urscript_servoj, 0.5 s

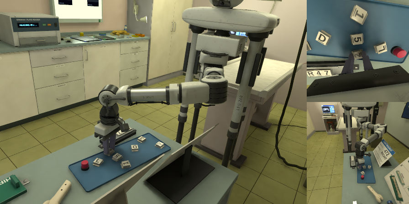R joints -23 96 98 88 83 82 24, 776 -195 26, 1 -1 -100, 100 5 1, 25. Torso joints 640. Camera 1306 279 552, -80 -44 -41, -52 85 8
servoj([-0.4081, 1.6818, 1.7148, 1.5291, 1.4558, 1.4236, 0.4205])
rq_move(198)
set_torso([0.640])

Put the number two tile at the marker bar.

servoj([-0.4105, 1.6995, 1.6968, 1.5295, 1.4388, 1.4418, 0.4529])
rq_move(211)
